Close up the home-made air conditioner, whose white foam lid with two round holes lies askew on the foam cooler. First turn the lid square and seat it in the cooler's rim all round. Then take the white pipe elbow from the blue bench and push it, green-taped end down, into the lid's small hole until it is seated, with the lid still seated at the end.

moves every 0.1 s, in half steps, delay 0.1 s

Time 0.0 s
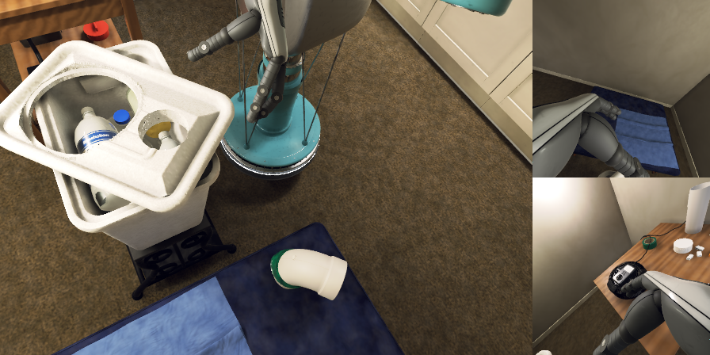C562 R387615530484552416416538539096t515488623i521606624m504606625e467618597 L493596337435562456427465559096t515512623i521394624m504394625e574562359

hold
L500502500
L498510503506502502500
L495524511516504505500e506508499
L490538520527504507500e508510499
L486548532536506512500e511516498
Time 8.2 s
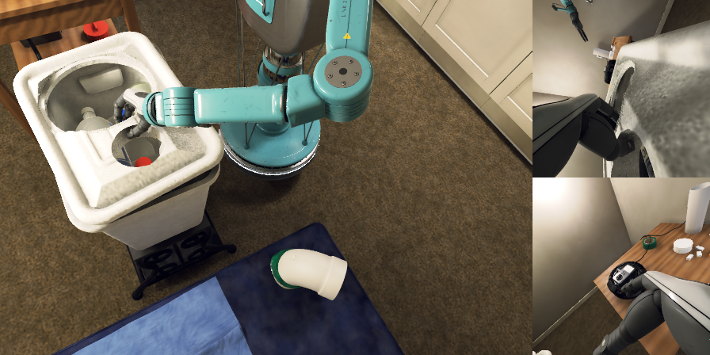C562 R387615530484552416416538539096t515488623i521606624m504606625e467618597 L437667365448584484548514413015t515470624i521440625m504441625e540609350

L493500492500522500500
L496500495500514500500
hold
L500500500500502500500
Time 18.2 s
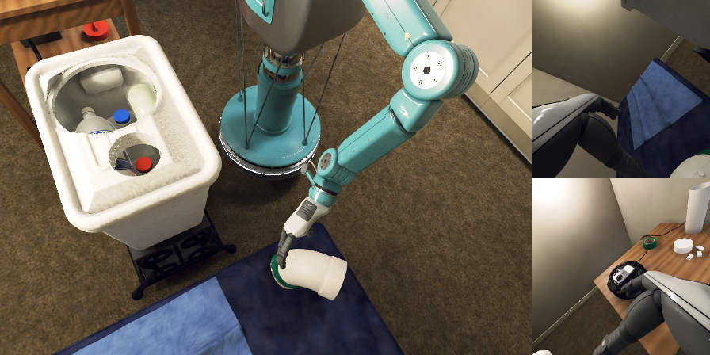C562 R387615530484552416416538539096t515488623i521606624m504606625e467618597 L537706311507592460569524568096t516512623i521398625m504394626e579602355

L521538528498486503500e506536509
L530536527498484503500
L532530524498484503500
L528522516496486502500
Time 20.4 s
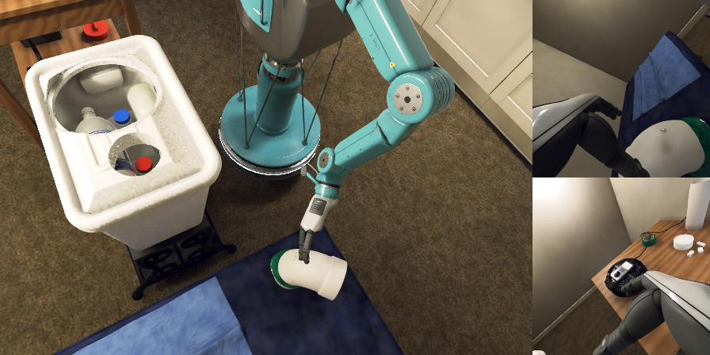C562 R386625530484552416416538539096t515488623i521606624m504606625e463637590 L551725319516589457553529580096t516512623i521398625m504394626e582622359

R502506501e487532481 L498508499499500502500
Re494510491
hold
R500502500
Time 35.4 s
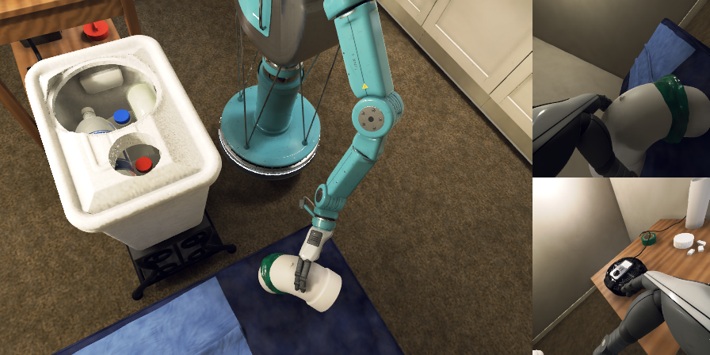C562 R386625530484552416416538539096t515488623i521606624m504606625e461642587 L555751307515588455552531579096t513527614i519377613m502380617e576650371

L482504511502502484500
L479504512500500480500
L476504512499500477500
L476504512499502477500
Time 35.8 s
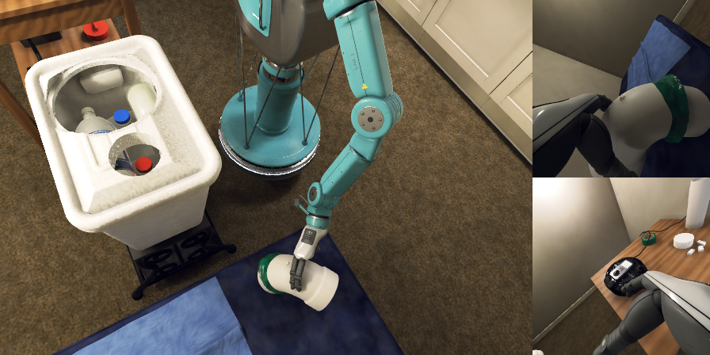C562 R386625530484552416416538539096t515488623i521606624m504606625e461642587 L551750308524585453555528579096t513527614i519377613m502380617e574650371

L477504511501502478500
L480506510500500480500
L486506509499500484500
L491506508501500488500t503500500
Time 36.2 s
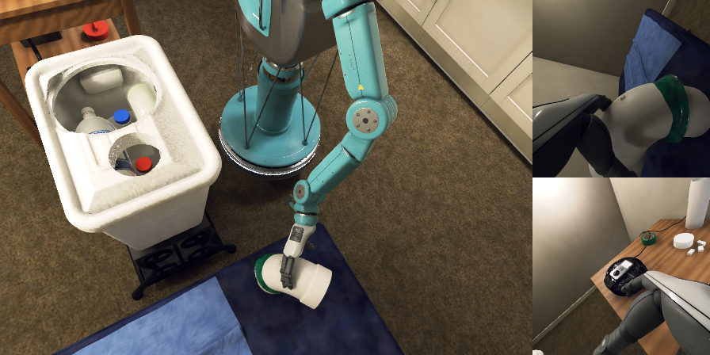C562 R386625530484552416416538539096t515488623i521606624m504606625e461642587 L547749309535580451558522578096t513527614i519377613m503380617e571652370

Lt502503498i502502501m501500500
Lt502507494i502497497m501494495
Lt501508494i502494494m501490492
Lt500506495i502494495m501491493
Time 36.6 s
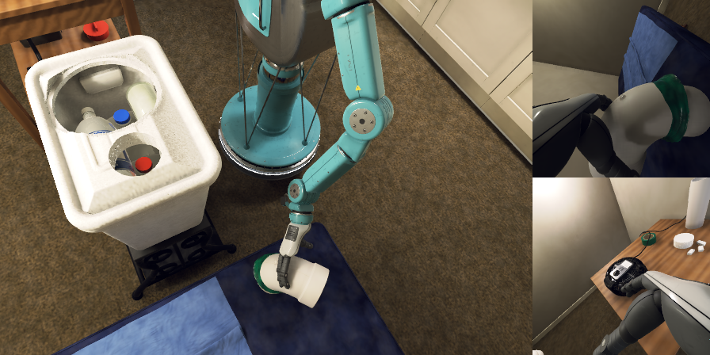C562 R386625530484552416416538539096t515488623i521606624m504606625e461642587 L546750310538579451559520578096t515532610i520374611m503376614e571652371

Lt500503497i501496496m501495496
Li500498499
Li500501500
Li500501501
hold
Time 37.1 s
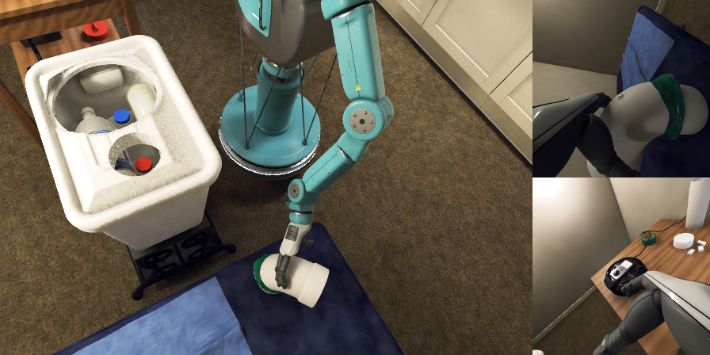C562 R386625530484552416416538539096t515488623i521606624m504606625e461642587 L546750310538579452559519578096t515536606i521370607m504369608e571652370

hold
L496500495501502506500
L491502488503504512500i500501500m500501500
L489504485506504519500t500497502i500502502m500502501
L489506482507506525500t500498502i500502502m500503502
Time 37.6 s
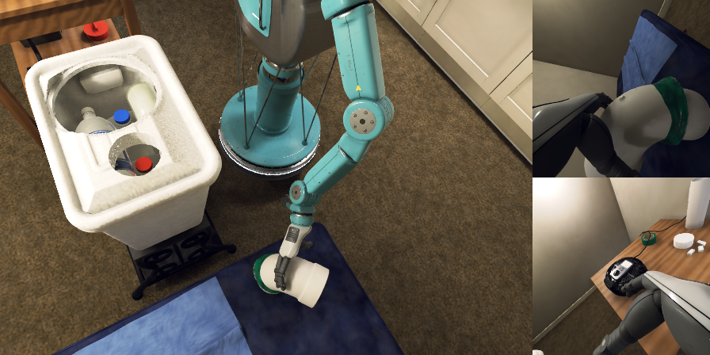C562 R386625530484552416416538539096t515488623i521606624m504606625e461642587 L544751308529584453559523577096t515535607i521372608m504371609e571652370

L489506482507506525500t500496504i500504504m500505504
L489506485506504522500t500494506i500507506m500507506
L489504487504504518500t500490508i500511508m500510509
L493502490503504512500i500506505m500504504
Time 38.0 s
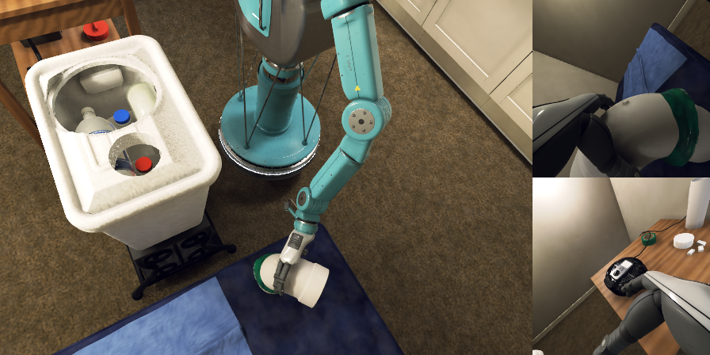C562 R386625530484552416416538539096t515488623i521606624m504606625e461642587 L542752304514588455558529576096t515527615i521381616m504379617e570653371

Li500505504m500505504
Lt500497501i500506502m500504500
Lt500506496i500502501m500503501
Lt500501499i500504503m500504503
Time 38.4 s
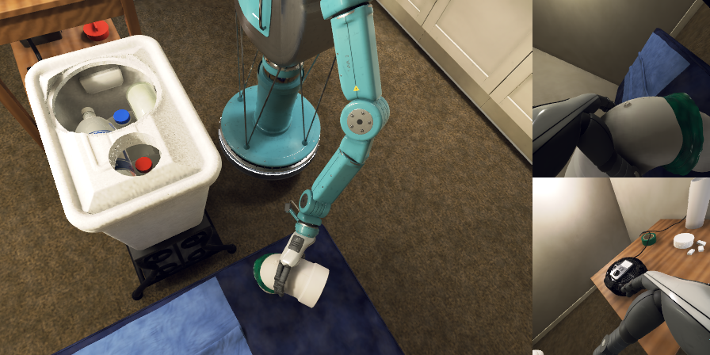C562 R386625530484552416416538539096t515488623i521606624m504606625e461642587 L541752304513589456558529576096t515524616i521386618m504384618e570653371

Lt500498501i500501502
Lt500497502i500505503m500504503
Lt500496502i500507504m500505503
Lt500496503m500505503
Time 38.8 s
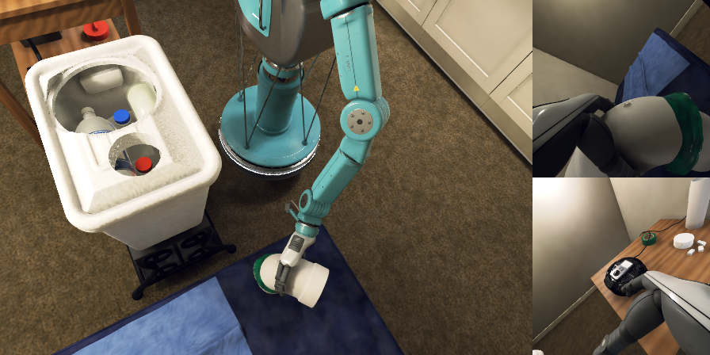C562 R386625530484552416416538539096t515488623i521606624m504606625e461642587 L541752304513589456558529576096t515522617i521389622m504388622e570653371

Li500507503m500505503
Lt500497502i500502501m500505502
Lt500495502m500505501
Lt500494503m500505500
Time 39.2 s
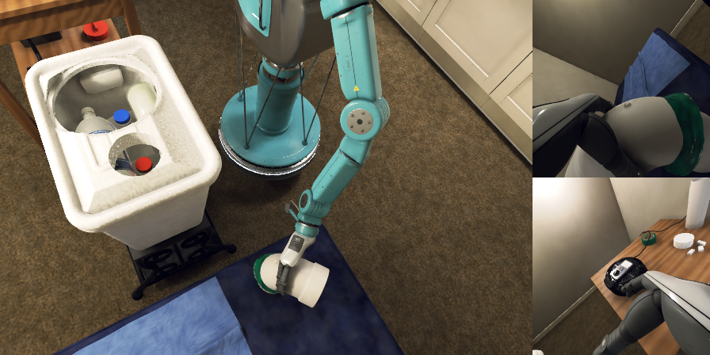C562 R386625530484552416416538539096t515488623i521606624m504606625e461642587 L541752304513589456558530576096t515517620i521393624m504394625e570653371

Lm500506500
Lt500500499m500506501
Lt500492503i500506502m500503501
Lt500490503i500507502
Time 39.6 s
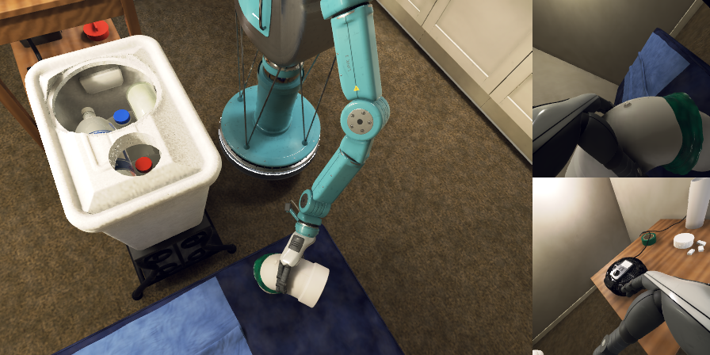C562 R386625530484552416416538539096t515488623i521606624m504606625e461642587 L541752304513589456558529576096t515516621i521393624m504399625e570653371

Lt500489503i500506502m500502500
Lm500504500
Lt500490503i500507502m500506500
Lt500490503i499509503
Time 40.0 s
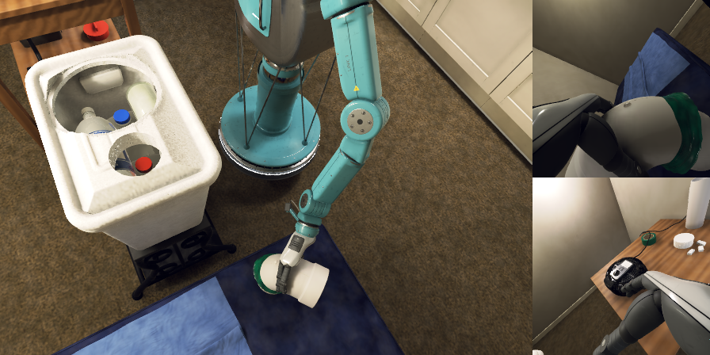C562 R386625530484552416416538539096t515488623i521606624m504606625e461642587 L541752304513589456558529576096t515514622i521393624m504397625e570653371

Lt500489503m500507501
Lt500486504i499509503
L498500499i500511503
L489486487502508504500t501483504
L476466472505516506500
L456446458507522508500t501482504i499509503m500507500
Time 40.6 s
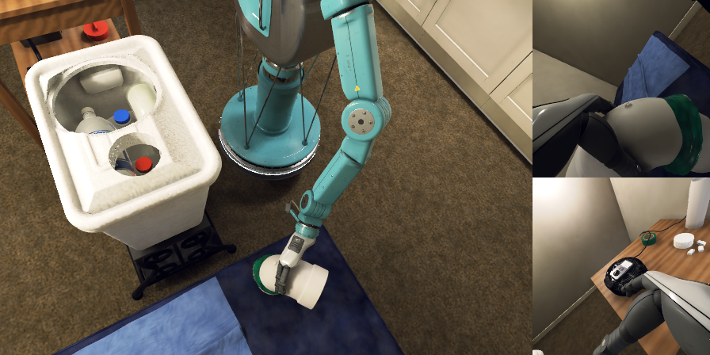C562 R387625530484552416416538539096t515488623i521606624m504606625e461642587 L538748300507590457563529572096t516512623i522396625m504397626e570651369

L440434453507526508500t499483503i498510502m501509500
L426428453508526506500
L420430454509524504500t499482503i499511503m501510500
L418432457507522500500t499480504i499511503m501510500
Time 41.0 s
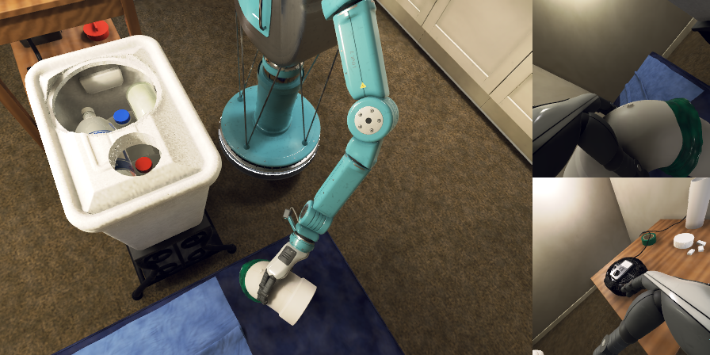C562 R386625530484552416416538539096t515488623i521606624m504606625e461642587 L524736292498592462573528563096t516511623i521396625m504398626e569642362

L415432460506518499500t499480504i499513503m501511500
L414428462505516496500t499478504
L416428466504516495500t500476504i498513503m501511500
L427432471502514494500
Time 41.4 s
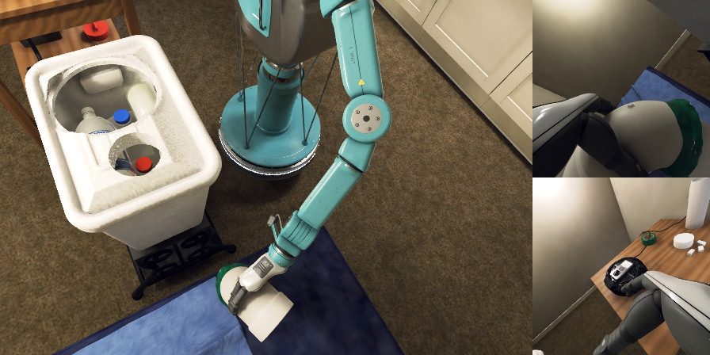C562 R386625530484552416416538539096t515488623i521606624m504606625e461642587 L507722284496594466581523554096t515512623i522397625m504398625e562637357

L439438478502510494500t500474504i498515503m501512500e475480484
L445438480502508491500e475482487
L443426480500508490500t500472504i498517504m501514501e475478484
L437412478500508490500e469470482
